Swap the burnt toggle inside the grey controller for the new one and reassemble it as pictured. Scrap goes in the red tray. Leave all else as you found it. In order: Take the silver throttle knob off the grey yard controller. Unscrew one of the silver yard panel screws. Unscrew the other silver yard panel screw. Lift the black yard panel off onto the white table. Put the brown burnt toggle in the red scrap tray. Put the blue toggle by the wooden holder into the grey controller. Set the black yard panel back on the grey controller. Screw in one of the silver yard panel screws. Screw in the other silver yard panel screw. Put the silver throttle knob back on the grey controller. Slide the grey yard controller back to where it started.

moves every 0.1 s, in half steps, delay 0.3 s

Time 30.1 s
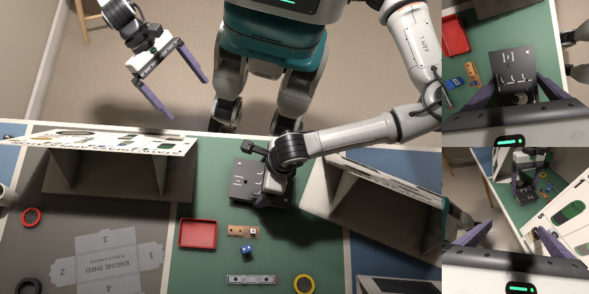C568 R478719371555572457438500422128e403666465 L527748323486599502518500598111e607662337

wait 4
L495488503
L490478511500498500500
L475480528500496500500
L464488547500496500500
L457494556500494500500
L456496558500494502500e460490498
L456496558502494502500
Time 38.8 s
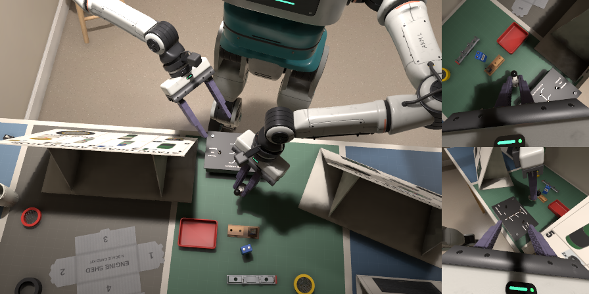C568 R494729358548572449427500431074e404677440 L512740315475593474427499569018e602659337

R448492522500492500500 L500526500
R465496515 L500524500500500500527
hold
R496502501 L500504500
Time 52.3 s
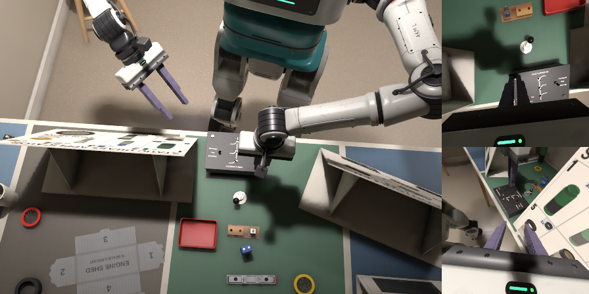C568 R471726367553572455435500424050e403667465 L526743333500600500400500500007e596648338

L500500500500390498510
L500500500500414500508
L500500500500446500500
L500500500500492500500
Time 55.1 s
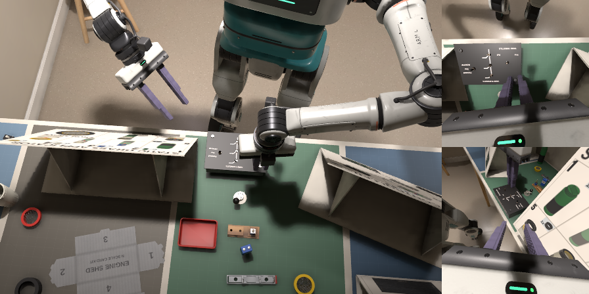C568 R471726367553572455435500424050e403667464 L526743333500600500600500506015e598655337

L500502500500610500484
L500500500500586500500
L500500500500556500500
L500500500500528500500
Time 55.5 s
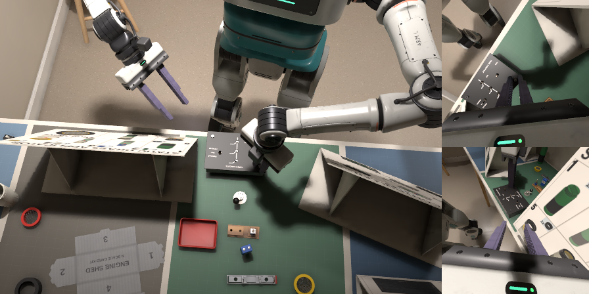C568 R471726367553572455435500424050e403667464 L526743333500600500559500419015e599656337

L500500500500510500500
hold
hold
hold
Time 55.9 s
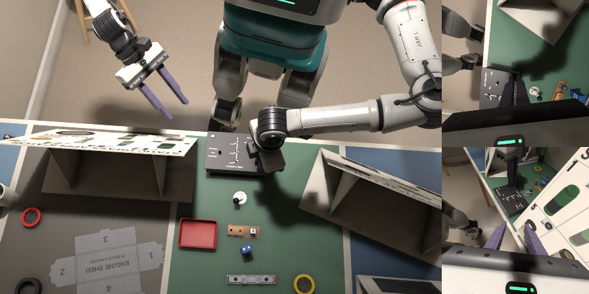C568 R471726367553572455435500424050e403667465 L526743333500600500526500404007e599657337

hold
L500500500500480500500
L500500500500456500500
L500500500500426500500
L500500500500400500500e494488501
L500500500500388500500
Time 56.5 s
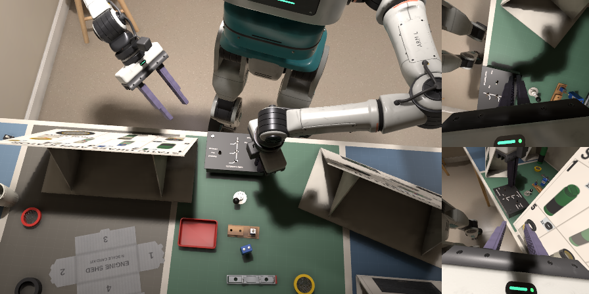C568 R471726367553572455435500424050e403667465 L526743333500600500532500405007e599657337

L500500500500382500500
L500500500500380500500
L500500500500382500500
L500500500500382500500e494490501
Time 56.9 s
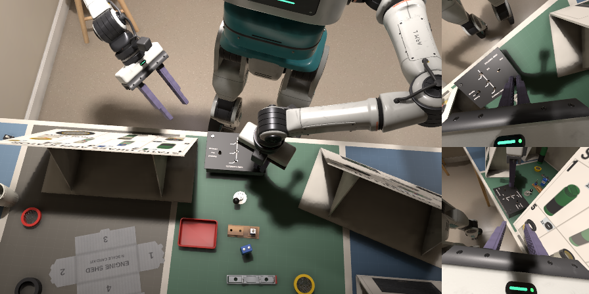C568 R471726367553572455435500424050e403667465 L526743333500600500585500447007e598655337

L500500500500380500500
L500500500500380500500
L500500500500382500500
L500500500500382500500
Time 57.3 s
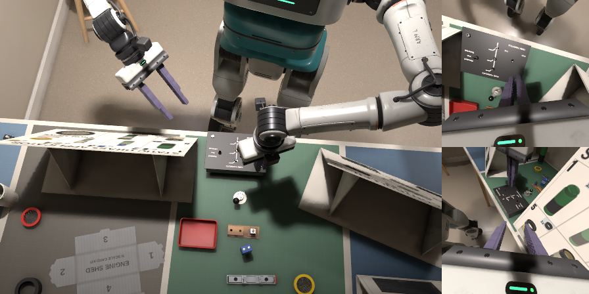C568 R471726367553572455435500424050e403667465 L526743333500600500590500543007e598654337

L500500500500380500500e498488502
L500500500500380500500
L500500500500382500500
L500500500500382500500
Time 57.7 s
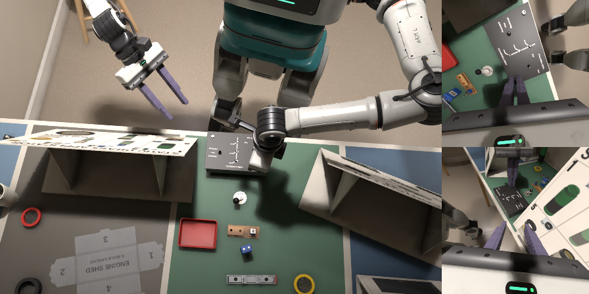C568 R471726367553572455435500424050e403667465 L526743333500600500522500598007e597653337

L500500500500380500500
L500500500500380500500e493482503
L500500500500380500500
L500500500498382500500
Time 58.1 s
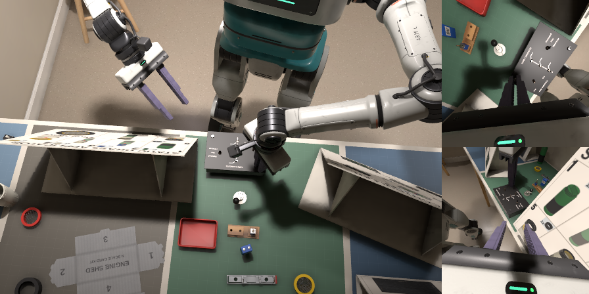C568 R471726367553572455435500424050e403667465 L526743333500600501447500585007e597651337

L500500500500382500500
L500500500500380500500
L500500500500380500500
L500500500500384498500
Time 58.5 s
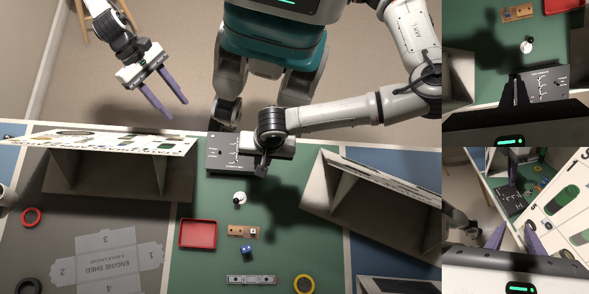C568 R471726367553572455435500424050e403667465 L526743333500600500400500500007e596648338

L500500500500390498510e489482504
L500500500500414500508
L500500500500446500500
L500500500500490500500
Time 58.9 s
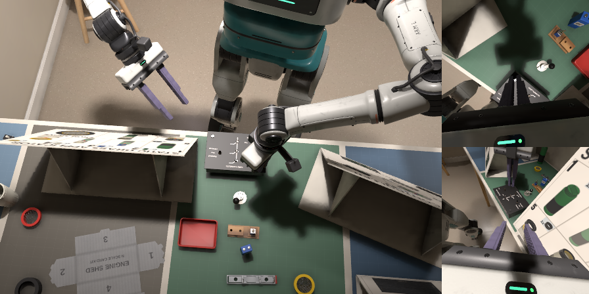C568 R471726367553572455435500424050e403667465 L526743333500600500429500429007e595646338

L498500500500532500500
L500500500500574500500
L500500500500602500500
L500500500500614500500
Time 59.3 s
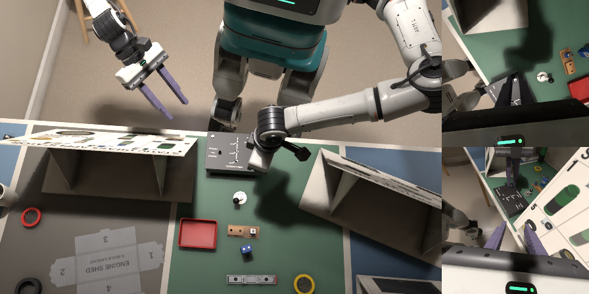C568 R471726367553572455435500424050e403667464 L526743333500600500460500408015e594644339

L500500500500616500500
L500500500500618500500e502508498
L500500500500620500500
L500498500500620500500
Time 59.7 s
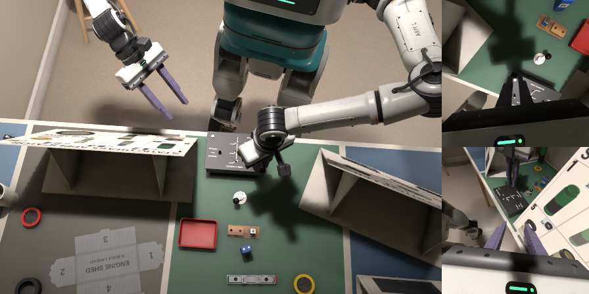C568 R471726367553572455435500424050e403667465 L526743333500600500408500461015e595647338

L500500500500618500500
L500502500500618500500
L500500500500620500500e504506499
L500500500500620500500
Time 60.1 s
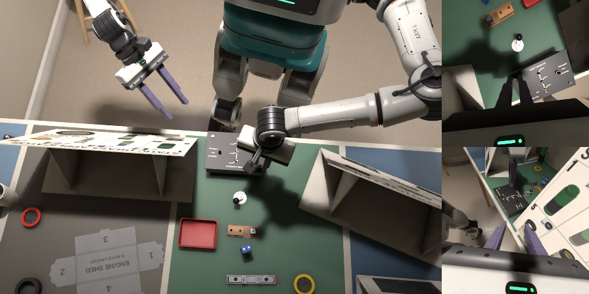C568 R471726367553572455435500424050e403667465 L526743333500600500412500548015e596649338

L500500500500618500500
L500500500500618500500
L500500500500620500500e500502500
L500500500500620500500
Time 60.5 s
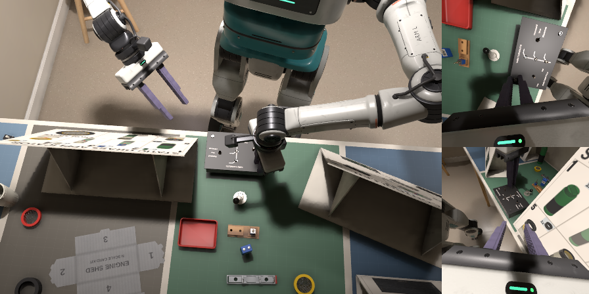C568 R471726367553572455435500424050e403667464 L526743334500600500483500599015e597651337

L500500500500620500500
L500500500500618500500
L500500500500618500500
L500500500500620498500
